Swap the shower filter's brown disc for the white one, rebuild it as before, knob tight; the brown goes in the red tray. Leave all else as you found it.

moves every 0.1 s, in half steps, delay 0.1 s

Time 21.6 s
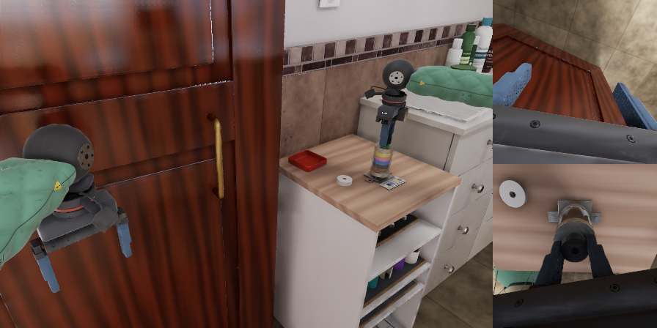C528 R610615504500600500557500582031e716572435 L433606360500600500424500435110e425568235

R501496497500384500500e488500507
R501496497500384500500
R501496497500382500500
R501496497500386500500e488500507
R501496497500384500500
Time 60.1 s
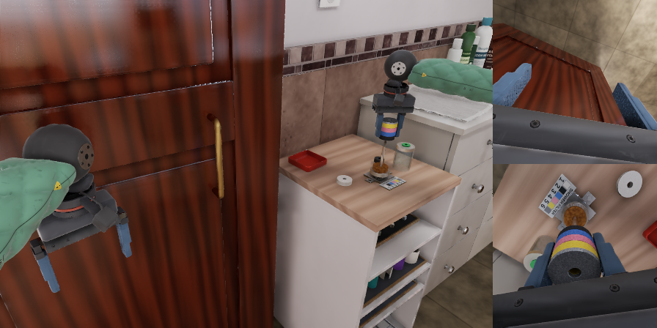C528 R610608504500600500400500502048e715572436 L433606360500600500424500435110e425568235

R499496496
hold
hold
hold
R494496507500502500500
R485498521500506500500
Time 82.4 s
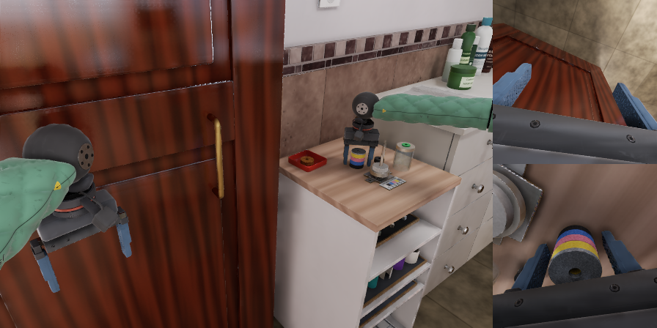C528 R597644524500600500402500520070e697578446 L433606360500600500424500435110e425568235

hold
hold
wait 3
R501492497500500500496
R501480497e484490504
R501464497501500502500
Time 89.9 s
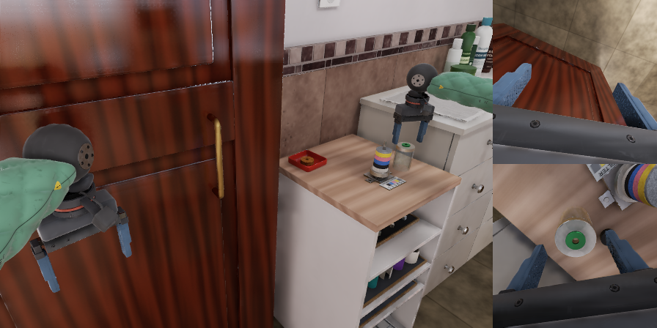C528 R635623520500600500401500485079e726582431 L433606360500600500424500435110e425568235

R501552497
R501536497
R499518496
R499504496
hold
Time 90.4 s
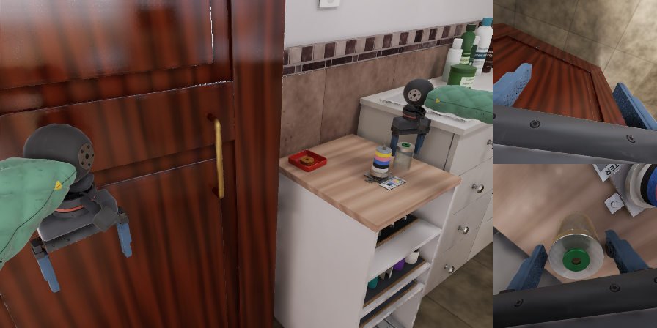C528 R635633520500600500401500485079e726584431 L433606360500600500424500435110e425568235

hold
R501496497500500500475
hold
hold
hold
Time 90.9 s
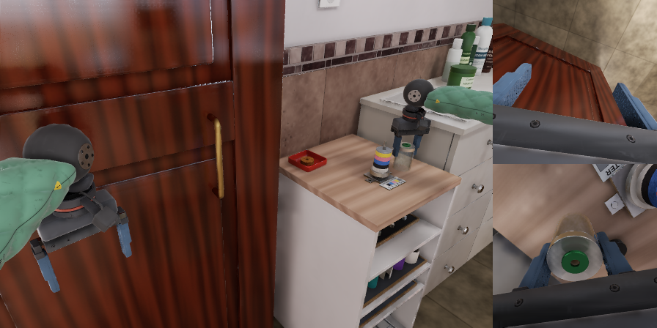C528 R635633520500600500401500485057e726584431 L433606360500600500424500435110e425568235

R499492498
R499480498500500500496
R499462496
R500442496e482476509
R500424496
R499414498
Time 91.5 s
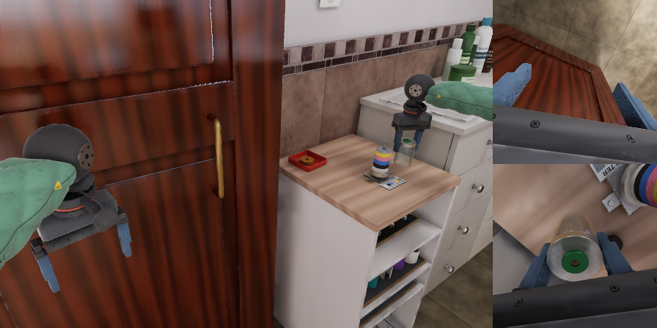C528 R635626520500600500401500485057e726581431 L433606360500600500424500435110e425568235

R497416497
R491422493499498498500
R479422485
R458430469500492500500
R437438456500486500500e462466517
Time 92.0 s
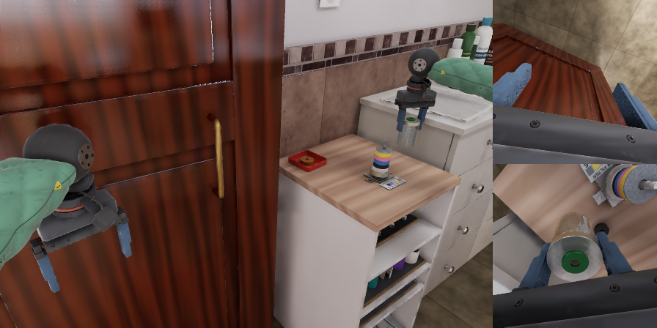C528 R632606518500600500401500484057e722576433 L433606360500600500424500435110e425568235

R423446447500482500500e459462516
R418450445500482500500
R431470452500484500500
R447492463500488500500
R466524475500492500500
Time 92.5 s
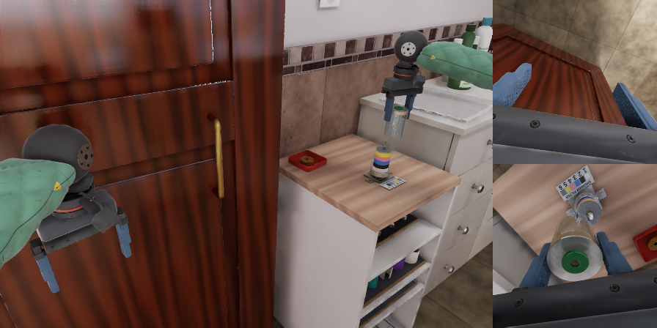C528 R614596506501600500405500470057e715570436 L433606360500600500424500435110e425568235

R479544485
R493546492
R499532496
R501516497e491500506
Re491494504
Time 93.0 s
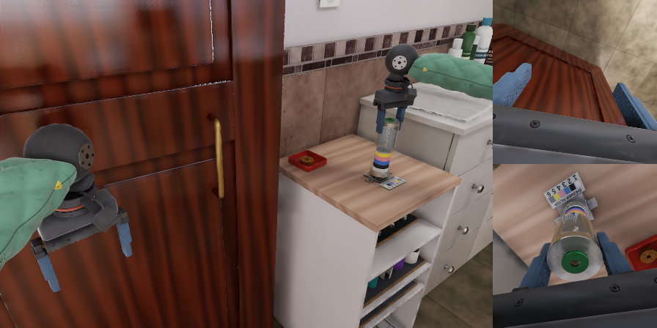C528 R610605504501600500405501468057e715572436 L433606360500600500424500435110e425568235

hold
hold
hold
R499502498
R499506496501502502500
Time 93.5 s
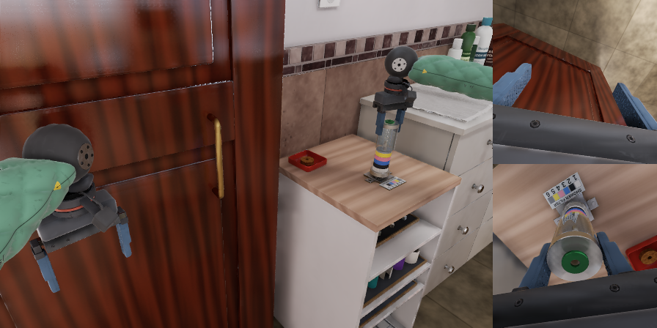C528 R610606504500600500405500468057e715572436 L433606360500600500424500435110e425568235

R499508496
R500508496
R500508496
R499506498
R499506498
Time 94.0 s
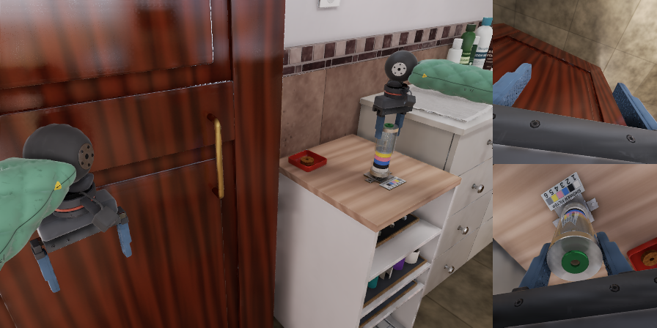C528 R610609504500600500405500468057e716573436 L433606360500600500424500435110e425568235

R499508498
R500508496
R499508496
R499508496
R499508498
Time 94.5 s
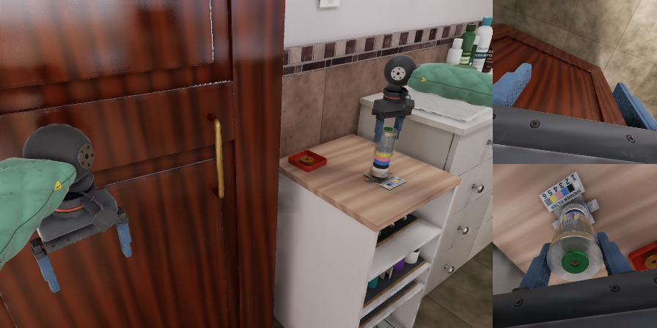C528 R610612504500600500405500468057e716574436 L433606360500600500424500435110e425568235

R501506497
R501508497
R501508497
R499508498
R499506498
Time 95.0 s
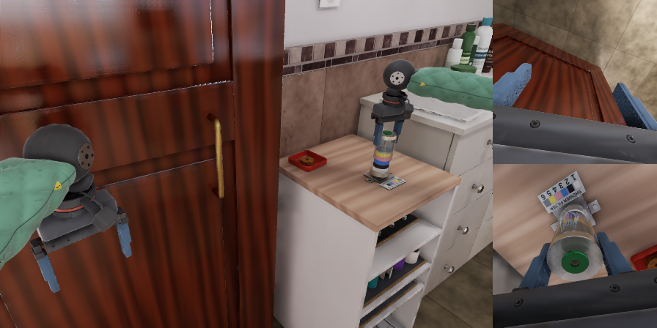C528 R610616504500600500405500468057e716576436 L433606360500600500424500435110e425568235

R499506496
R500508496
R501508497
R501508497
R499508498
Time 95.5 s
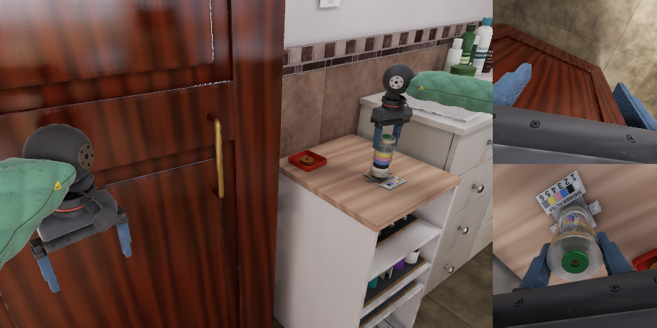C528 R610618504500600500405500468057e717576436 L433606360500600500424500435110e425568235

R499508496
R500508496
R501506497e486496508
R501506497e486494508
R499506498e486496508
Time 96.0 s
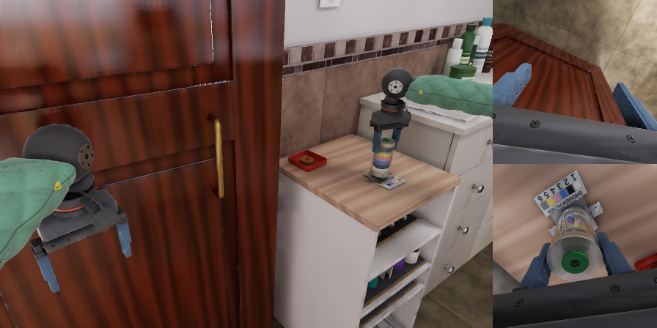C528 R610621504500600500405500468057e717577436 L433606360500600500424500435110e425568235

R500508496e488498507
R501508497
R499506498
R499508498
R499508496
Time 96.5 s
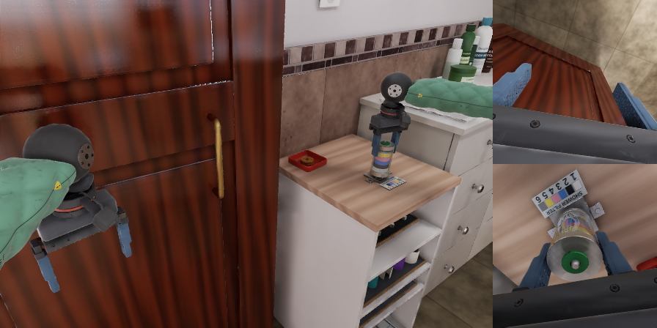C528 R610624504500600500405500468057e717577436 L433606360500600500424500435110e425568235

R500506496
hold
hold
R501498497500500500522
hold
hold
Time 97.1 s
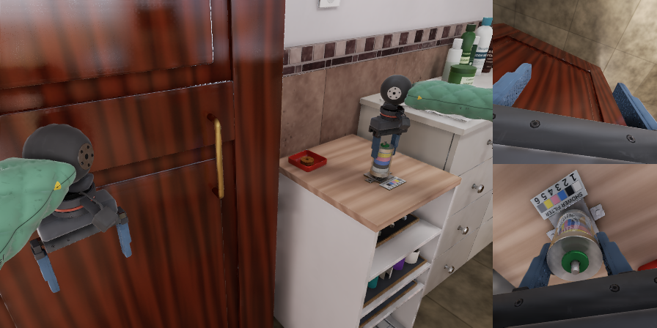C528 R610626504500600500405500468057e717578436 L433606360500600500424500435110e425568235

hold
hold
R499484498
R499470498
R499446498
R499422498
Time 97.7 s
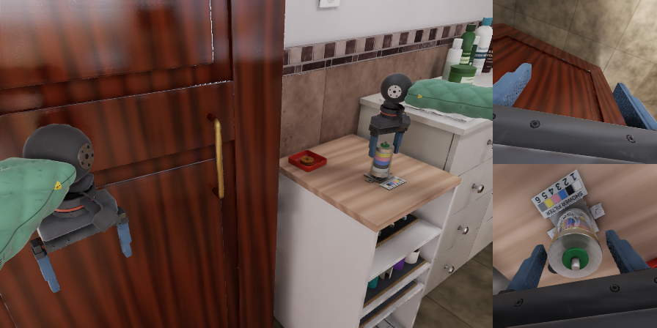C528 R610623504500600500405500468079e717577436 L433606360500600500424500435110e425568235

R502420506500498500500
R507438519500496500500
R514474542499492498500e472482511
R521500565500486500500e467488515
R527522580502482499500e464496519
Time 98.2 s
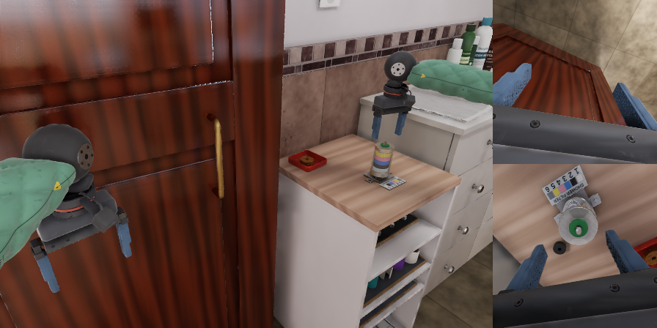C528 R611610509500600500406500466079e714573437 L433606360500600500424500435110e425568235

R530536585502480499500e464502519
R524548572502484499500
R518564551502490499500
R511580528
R506592509
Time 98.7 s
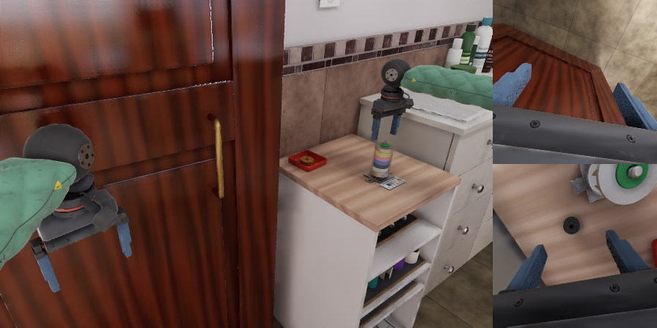C528 R618623528500600500412500453079e709576440 L433606360500600500424500435110e425568235

R502576499
R501552497e490510506
R499524496
hold
hold
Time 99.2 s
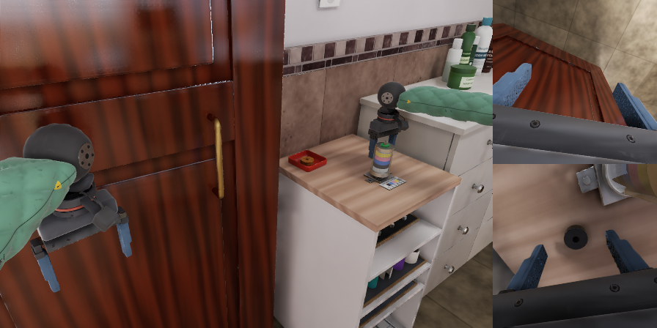C528 R618638529500600500412500452079e710579440 L433606360500600500424500435110e425568235

R501496497
R501498497500500500468
R499508498
R499522498
R499530498
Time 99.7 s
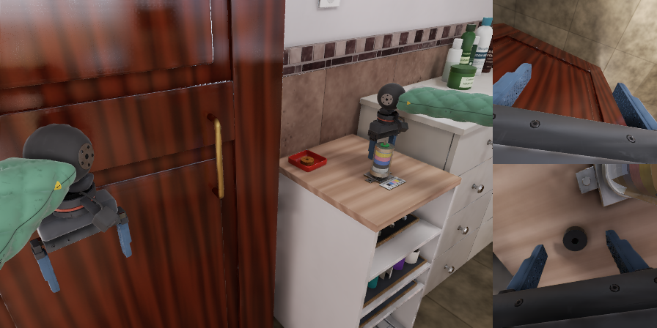C528 R618639529500600500412500452069e710580440 L433606360500600500424500435110e425568235

R501530497
R499518498
hold
hold
hold
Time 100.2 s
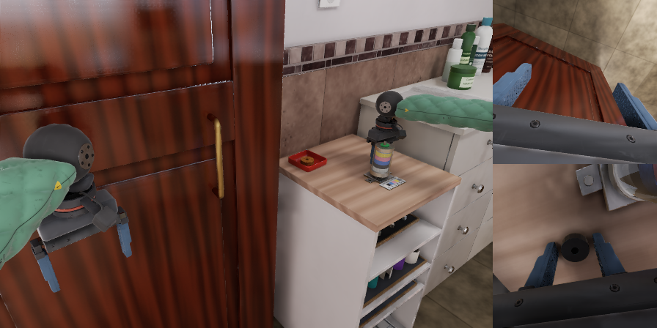C528 R618645529500600500412500452047e709581441 L433606360500600500424500435110e425568235

R501496497500498500481
hold
hold
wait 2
R499486496500500500496
R499472496
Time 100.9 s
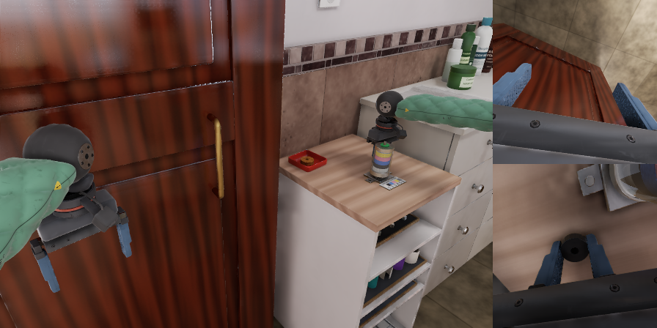C528 R618645529500600500412500452031e709581441 L433606360500600500424500435110e425568235

R499448498
R501422497501500502500
R500402496e483470505
R500392496e480462504
R495400487499498498500
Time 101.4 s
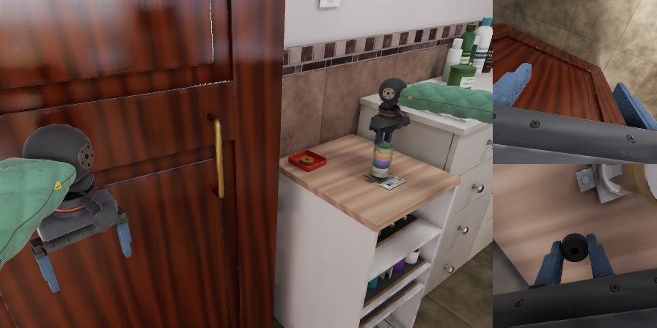C528 R618629529499600500412499452031e709576440 L433606360500600500424500435110e425568235

R492418475499492498500
R485438452500482500500
R481454430500472500500
R475460415500466500500
R473464412500466500500
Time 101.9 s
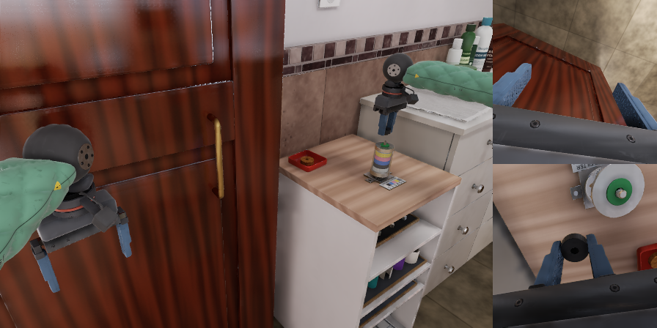C528 R615612518500600500420500439031e713574438 L433606360500600500424500435110e425568235

R475476426498470501500
R484486448498478501500e496496501
R491502471498488501500e494494502
R495512483500496500500
R498512490500498500500
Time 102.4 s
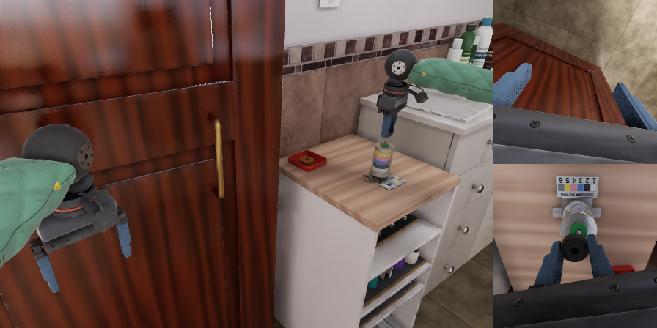C528 R610609505500600500434499425031e716574436 L433606360500600500424500435110e425568235

hold
hold
hold
hold
R499500496
R499506496
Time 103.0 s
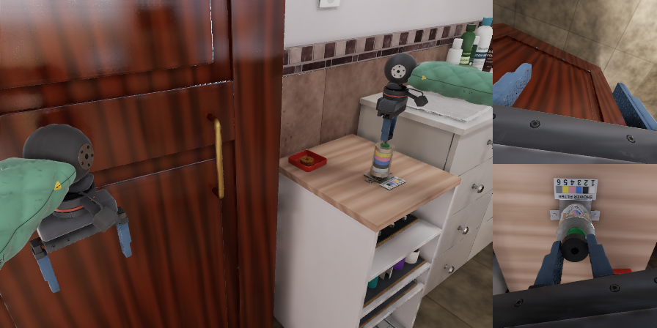C528 R610610504500600500434499425031e716574436 L433606360500600500424500435110e425568235

R499510496500502500500
R501508497
R501506497
R501506497
hold
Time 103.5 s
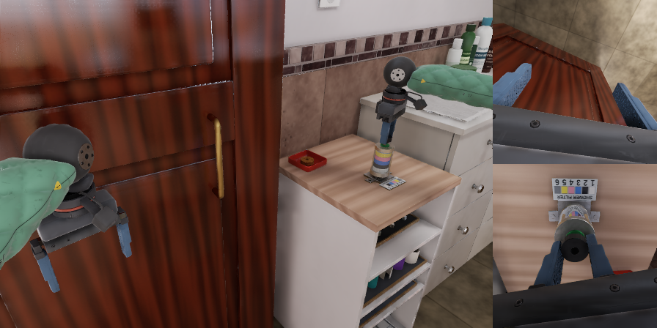C528 R610613504499600499434499425031e716575436 L433606360500600500424500435110e425568235

R501500497
hold
hold
R501498497500532500500
R501498497500566500500
R501498497499592498500e487492505
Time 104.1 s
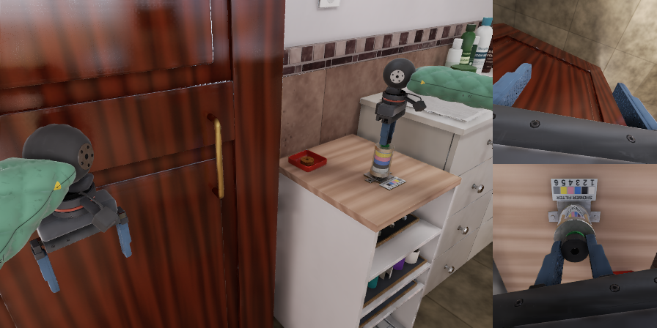C528 R610614504499600500428499430031e716575436 L433606360500600500424500435110e425568235

R501498497499606498500
R501498497500614500500
R501498497500616500500e491492504
R501498497499618498500
R501498497499618498500
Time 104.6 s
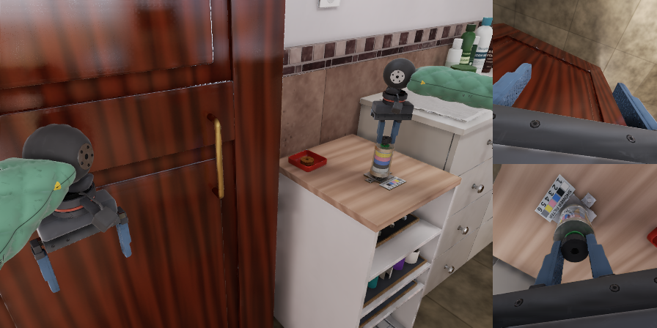C528 R610614504500600500403499524031e716574436 L433606360500600500424500435110e425568235

R501498497500618500500e489492504
R501498497500616500500
R501498497499618498500
R501498497497616499500e487492505
R501498497498616501500
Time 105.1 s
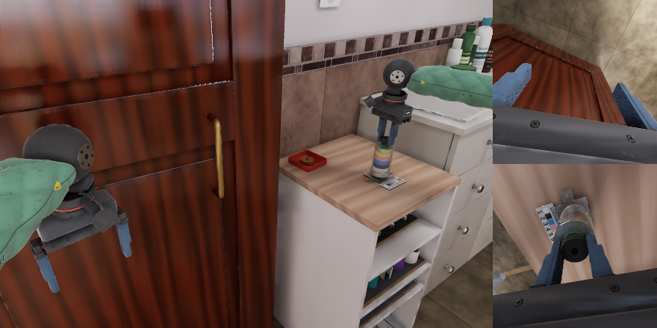C528 R610614504500600500470500595031e716573436 L433606360500600500424500435110e425568235

R501498497499616498500
R503498497499614498500e487490505
R501498497499616498500
R501498497497616499500
R501498497498618501500e487490505
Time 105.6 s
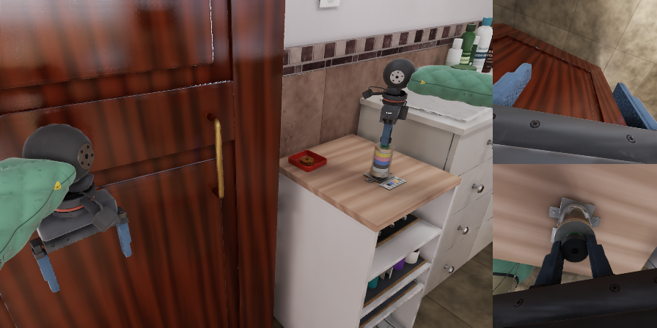C528 R610614504500600500565500576031e716572435 L433606360500600500424500435110e425568235

R501498497498616501500
R503498497500614500500
R503498497500616500500e489490504
R501498497498614501500
R501498497498616501500
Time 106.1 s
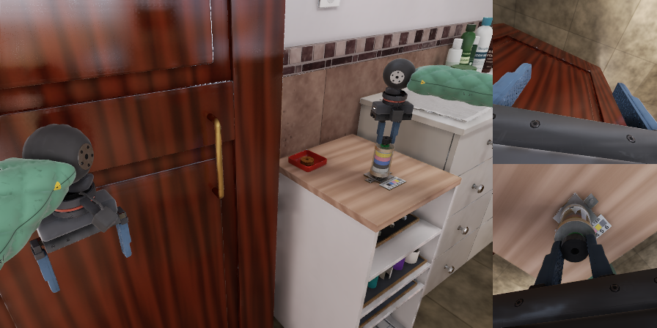C528 R610614504500600501599500484031e716570435 L433606360500600500424500435110e425568235

R501498497498616501500e487492505
R501498497498614501500
R501498497498614501500
R501498497498618501500e487490505
R501498497499614498500
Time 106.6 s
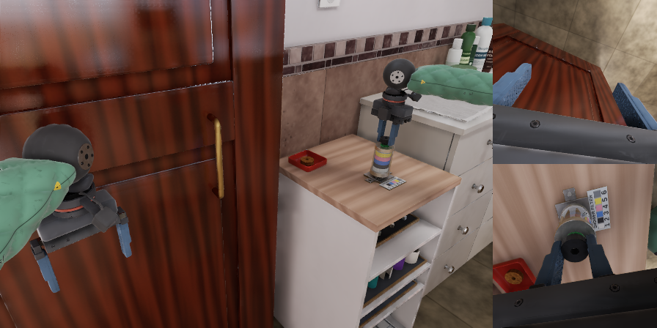C528 R610614504499600500537500407031e716569435 L433606360500600500424500435110e425568235

R501498497499600498500
R501498497498586501500
R501498497498550501500e487490505
hold
hold
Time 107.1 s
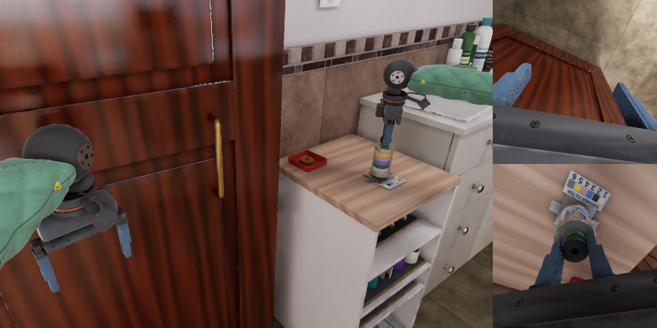C528 R610614504499600500470500404031e716569434 L433606360500600500424500435110e425568235

R501498497499500498500
hold
hold
R501496497500500500500
hold
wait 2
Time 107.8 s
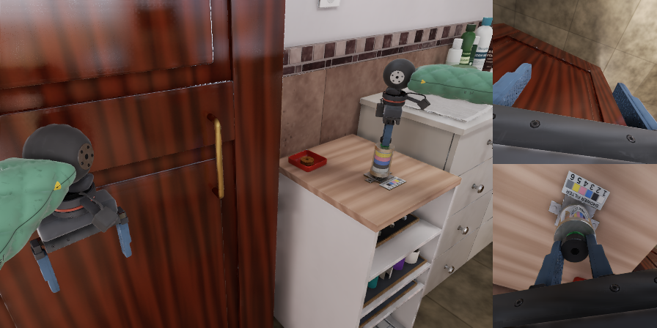C528 R610614504500600500468500405030e716568434 L433606360500600500424500435110e425568235

R501496497500498500512
hold
hold
hold
R499494496500498500500
R499496496500474500500
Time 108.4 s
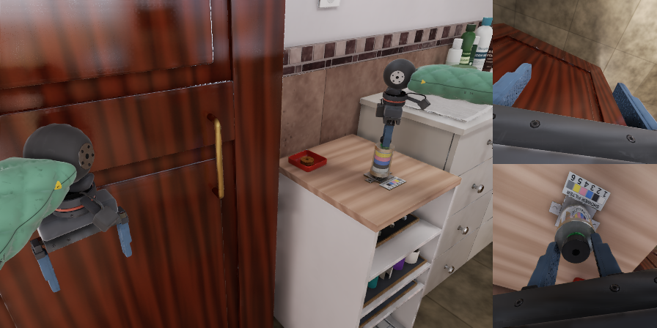C528 R610614504500600500469500405042e716568434 L433606360500600500424500435110e425568235

R501496497500442500500
R501498497500412500500
R501498497500394500500e488500507
R499496496500388500500
R499494496503384501500
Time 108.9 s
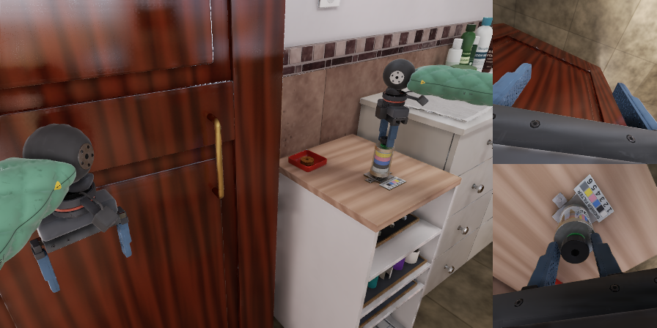C528 R610615504500600499533499406042e716569435 L433606360500600500424500435110e425568235

R499496498503386501500e490500506
R501498497500386500500
R501494497500384500500
R501498497500384500500e488502507
R501496497503386501500
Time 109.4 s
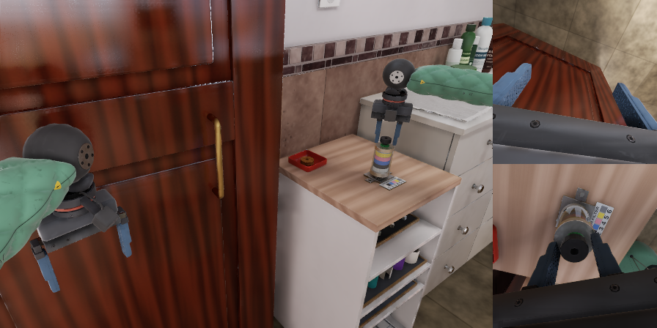C528 R610614504500600499595500469042e716571435 L433606360500600500424500435110e425568235

R499494496503384501500
R500496496500384500500e488500507
R499496498500382500500
R499496498500384500500
R501496497501384502500e488500507
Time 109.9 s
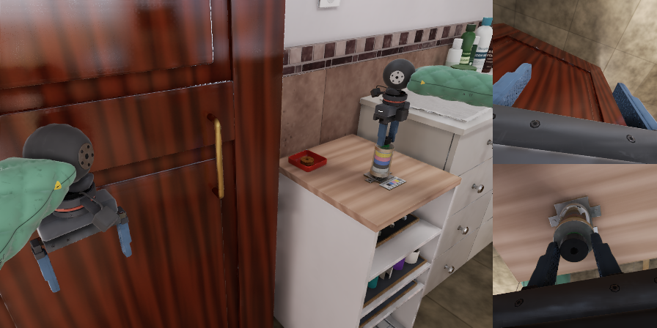C528 R610614504500600500577500564042e716572435 L433606360500600500424500435110e425568235

R501496497501386502500
R500494496503386501500
R499496496502384499500e486500508
R499496496500384500500
R499496498500382500500
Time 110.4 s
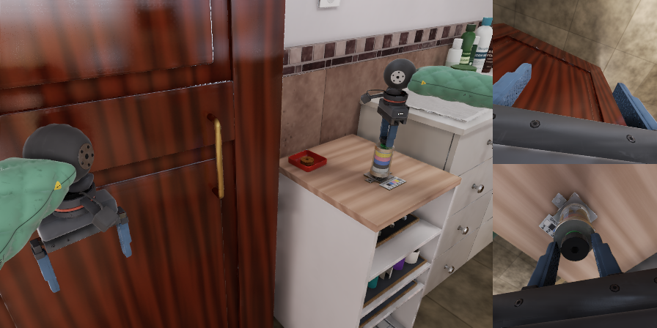C528 R610614504500600500486500599042e716573435 L433606360500600500424500435110e425568235

R501496497500384500500e488500507
R499494498501386502500
R499494496501386502500
R501496497502384499500e488500507
R501498497502384499500
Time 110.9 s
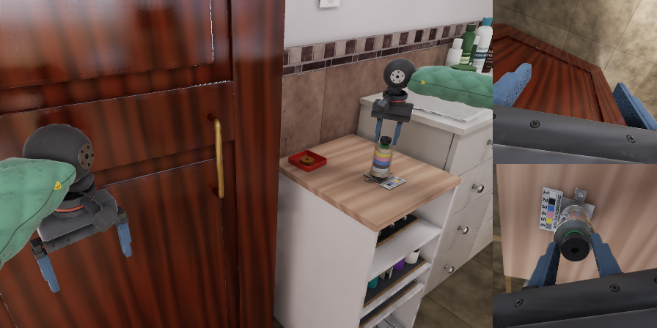C528 R610614504499600500405499530042e716575436 L433606360500600500424500435110e425568235

R499494498500382500500
R500498496500386500500e488500507
R499496498500394500500
R501496497502408499500
R501496497500442500500
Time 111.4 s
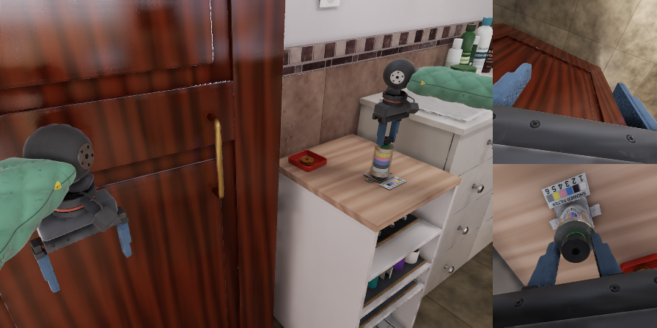C528 R610614504500600500421500438042e716575436 L433606360500600500424500435110e425568235

R500496496500474500500
hold
hold
R499496498500502500484
hold
hold
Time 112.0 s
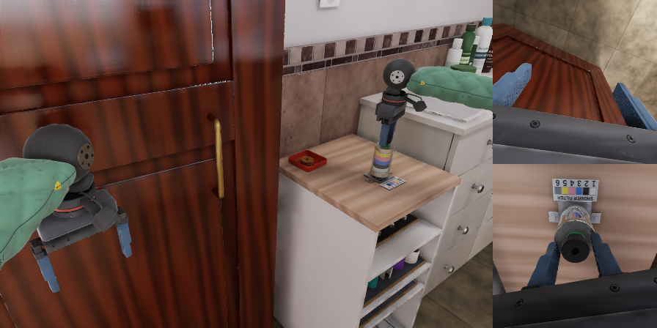C528 R610614504500600499434500425042e716576436 L433606360500600500424500435110e425568235

hold
hold
R501496497500526500500
R501496497500558500492e489490504
R501496497500588500500
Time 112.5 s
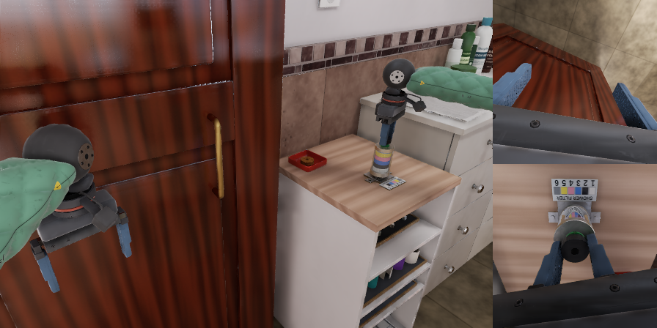C528 R610614504500600499426500433032e716575436 L433606360500600500424500435110e425568235

R501496497500604500500
R501496497500614500500e489492504
R501496497500614500500
R501496497499618498500
R501496497499616498500e489492504
